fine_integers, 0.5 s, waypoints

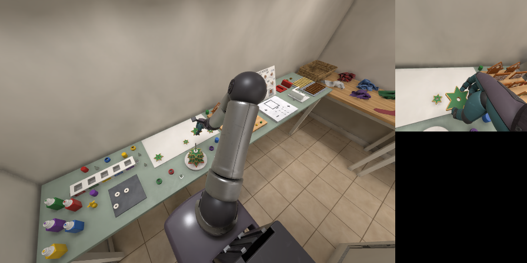R 530 -225 184, 20 31 -93, 85 -53 1, 27, tips 15 16 124, 14 74 125, 7 44 64, -10 41 57, -21 41 52. Base. Camera 8 110 890, 55 -36 -76, -55 -84 0
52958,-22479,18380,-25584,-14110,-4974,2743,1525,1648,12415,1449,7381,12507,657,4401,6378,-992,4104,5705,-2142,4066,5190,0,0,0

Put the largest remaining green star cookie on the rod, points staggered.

43828,-16105,24829,-25213,-14601,-4844,1299,1570,2794,12252,1601,6260,12316,657,4502,6295,-993,4266,5586,-2083,4052,5192,0,-2,0
